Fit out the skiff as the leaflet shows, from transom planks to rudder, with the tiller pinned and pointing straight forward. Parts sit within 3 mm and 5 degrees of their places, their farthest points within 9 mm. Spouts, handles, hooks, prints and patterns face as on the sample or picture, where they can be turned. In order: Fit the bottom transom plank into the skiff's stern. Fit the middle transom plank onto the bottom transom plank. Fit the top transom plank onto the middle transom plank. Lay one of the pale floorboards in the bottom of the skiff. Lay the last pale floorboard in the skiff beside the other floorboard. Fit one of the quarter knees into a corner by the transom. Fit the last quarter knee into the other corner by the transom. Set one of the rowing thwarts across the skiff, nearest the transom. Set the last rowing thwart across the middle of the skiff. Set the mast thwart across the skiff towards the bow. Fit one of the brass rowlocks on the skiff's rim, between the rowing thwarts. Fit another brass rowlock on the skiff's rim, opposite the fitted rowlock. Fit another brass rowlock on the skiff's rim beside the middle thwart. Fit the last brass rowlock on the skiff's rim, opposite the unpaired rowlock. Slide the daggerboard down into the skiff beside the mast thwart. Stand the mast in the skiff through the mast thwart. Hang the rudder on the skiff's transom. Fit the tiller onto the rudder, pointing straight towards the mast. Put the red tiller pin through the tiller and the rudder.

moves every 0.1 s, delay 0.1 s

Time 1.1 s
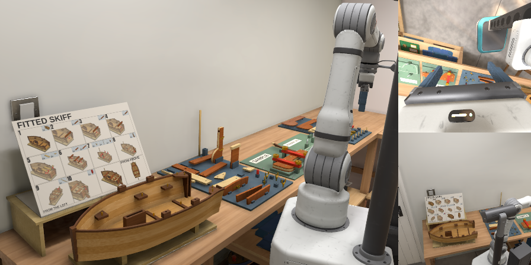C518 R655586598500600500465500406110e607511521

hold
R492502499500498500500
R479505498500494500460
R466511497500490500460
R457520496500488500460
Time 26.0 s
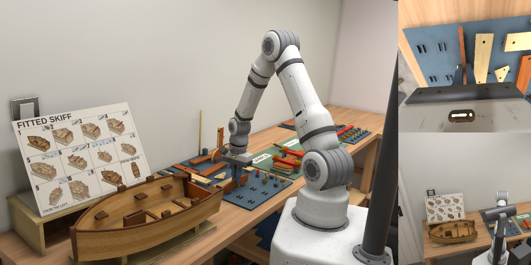C518 R545667605500600499423501564006e568530560

R488476483500482500500
R486476479500481500500
R485477476500481500500
R484479475500481500500
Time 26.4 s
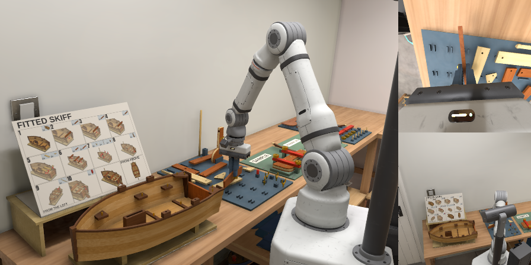C518 R540657598501600500410501543006e569524550

R484480475500480500500
R484480475499480500500
R483480475499480500500
R483481475499481500500
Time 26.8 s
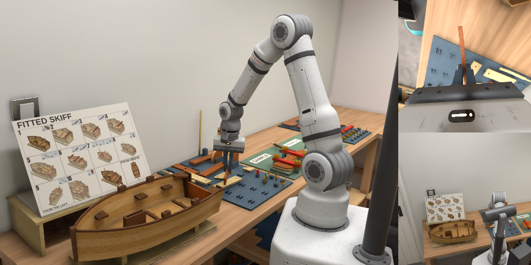C518 R533648587501600500401501516006e570519539

R483482474500481500500
R483483474500481501500
R483483473500480501500
R483484473499480500500
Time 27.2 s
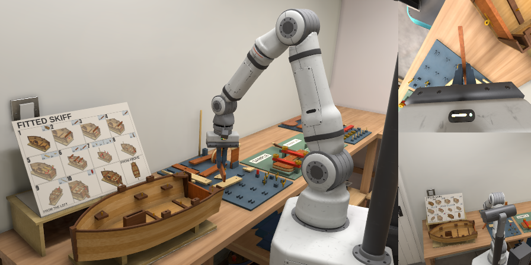C518 R526640576500600500401501487006e572515530

R482484473499480500500
R481485473500481500500
R481487473500481500500
R481489472499481500500
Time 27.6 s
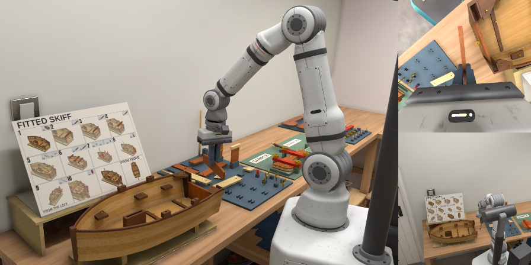C518 R519633564501600500409501458006e574513522

R481494472499481500500
R483500474500482501500
R489506483500487501500
R496510492499492500500
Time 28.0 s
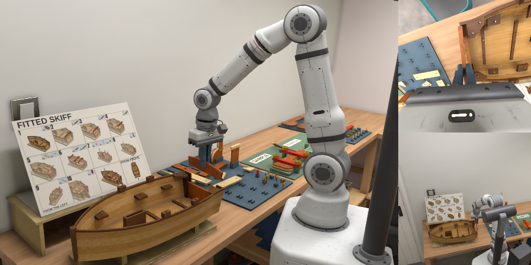C518 R511631552500600500424501435006e573513518

R499510498
R499507500500499500500
R500503500
hold
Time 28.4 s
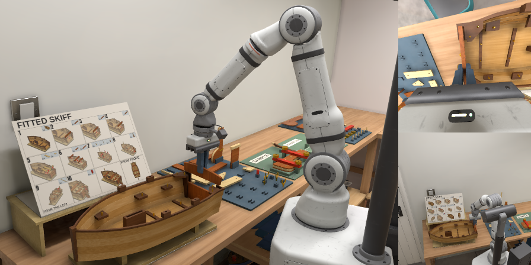C518 R509635550500600500429500429006e570513519

hold
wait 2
R501505500
R501511500
R500516500
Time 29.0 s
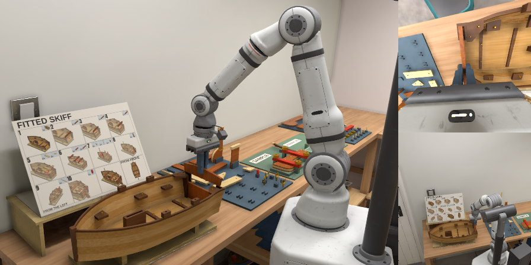C518 R510636550500600500429500429006e570514519

R500518500
R501517500
R501512500
R501506500
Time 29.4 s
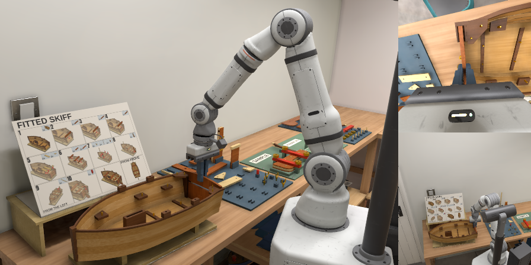C518 R509643550500600500429500429006e565515522

hold
hold
R500501500500500500517
hold
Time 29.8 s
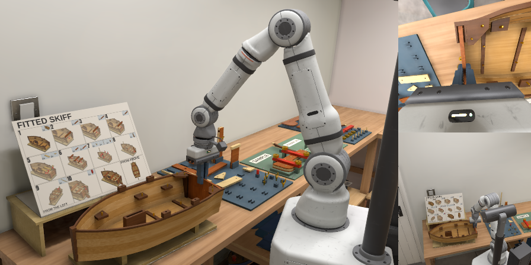C518 R510644550500600500429500429006e564516522

hold
hold
hold
hold
hold
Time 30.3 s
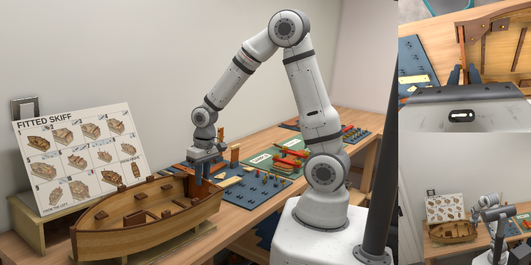C518 R510645550500600500429500429023e564516522

hold
R500490500
R501480501500499500500
R503475506500493500500
R506478513500486500525
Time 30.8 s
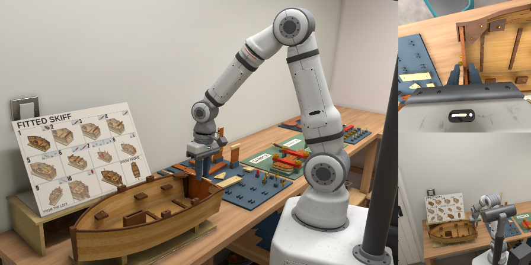C518 R510639550500600500431500428023e567515521

R509487522500483500500
R512495528500481500500
R513502531500481500500
R514507531500481500500
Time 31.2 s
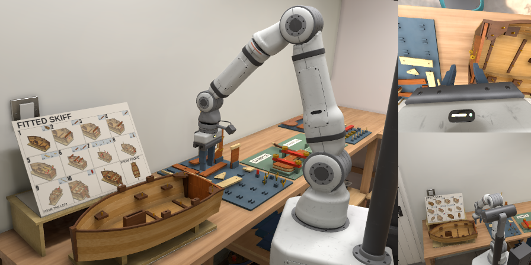C518 R514634560500600499452499413046e572513521

R514510530501481500500
R514511529501481499500
R513512529501481499500
R512513529501481500500
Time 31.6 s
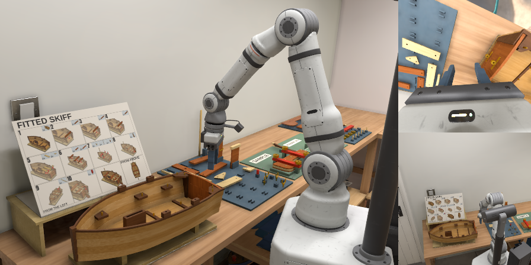C518 R520639573500600499478499403048e570515528

R513515528500481500500
R513515528500480500500
R512515528501480500500
R512516528501481500500
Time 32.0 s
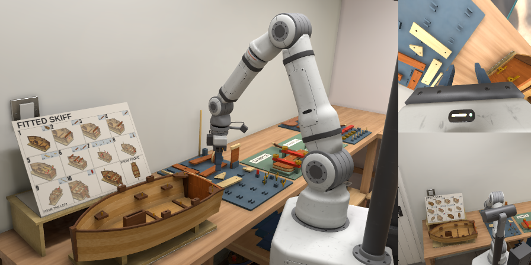C518 R525645585500600499507499400048e568518537

R512517527501481500500
R512517527501481500500
R512518526500481500500
R512518526500481500500
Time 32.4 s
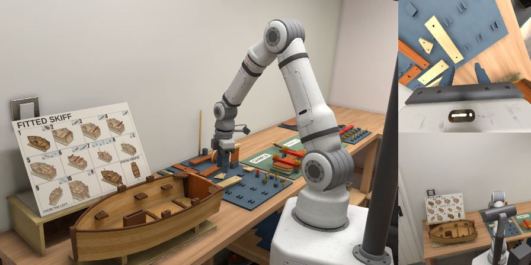C518 R530652597500600500535500406048e566523546

R511520526501481500500
R511520525501481500500
R510521522500482500500
R509521520500483500500
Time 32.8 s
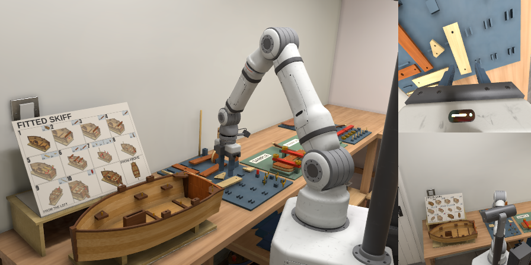C518 R535661608500600500559500420048e565529557

R506518513501487500500
R503514506501492500500
R501509501
R500506500
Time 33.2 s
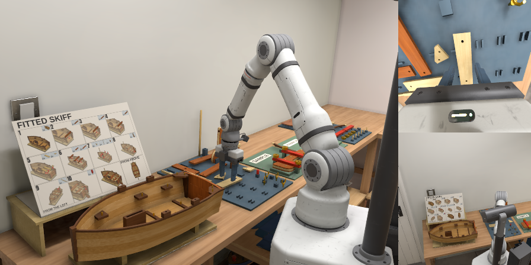C518 R537668613500600500572500431048e564535564

hold
hold
hold
R500500500
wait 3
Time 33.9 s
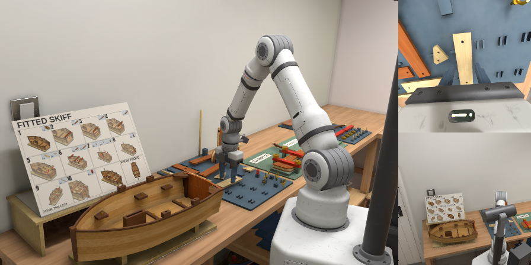C518 R537669613500600500572500430048e564536565

R500506500
R501513500
R501512500
R500507500
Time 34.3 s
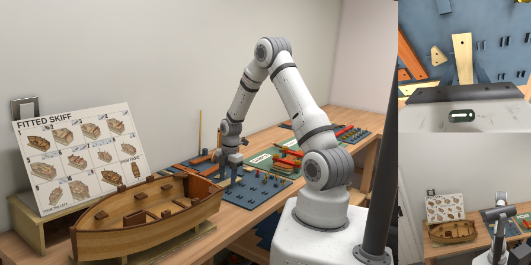C518 R537673613500600500572500430048e563537566

hold
R500501500
R500500500500500500460
R500500500500500500460
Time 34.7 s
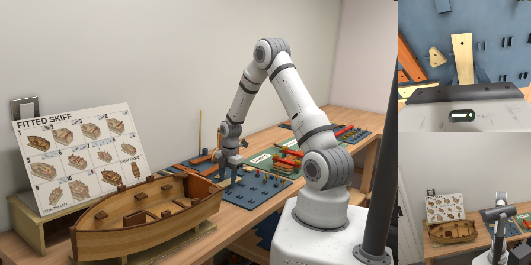C518 R537674613500600500572500430048e562538567

R500499500500500500460
R500500500500500500460
R500500500500500500462
hold
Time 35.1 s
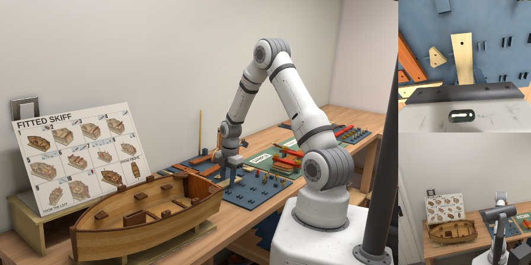C518 R537674613500600500572500430037e562538567

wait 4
R501495500
R498489499
R487482497
R474477494
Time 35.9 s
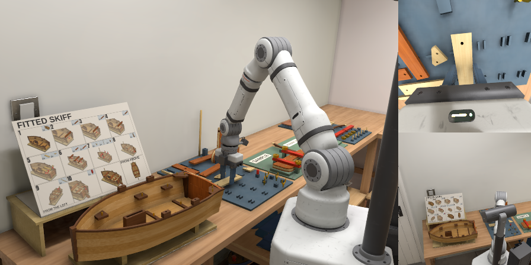C518 R536671613500600500572500430037e563537566

R464474490
R459473485
R457473481
R457474478
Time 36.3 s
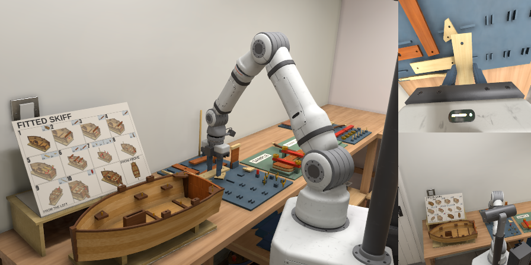C518 R521660607500600501572500430037e559533558

R458474475
R461474472
R464475469
R466475465
